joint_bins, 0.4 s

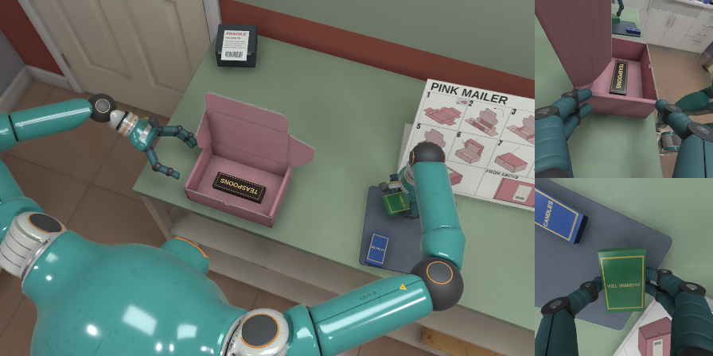R joints 86 71 -77 74 96 -77 -16, 560 -392 57, -1 1 -100, 79 61 0, 50, tips 0 -34 145, 12 33 146, -12 33 147. L joints 50 81 -48 109 138 -47 18, 427 170 106, 3 -85 -52, -99 -10 10, 88, tips 0 53 145, 12 -52 146, -12 -52 146. Torso joints 449. Base. Camera -34 -305 1232, 39 20 -90, 41 -91 -2

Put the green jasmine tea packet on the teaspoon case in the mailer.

150 143 127 175 134 111 143 71 128 128 128 128 128 128 128 127 128 128 128 128 128 128 128 128 177 128 128 128 128 128 128 128 128 128 128 128 128 128
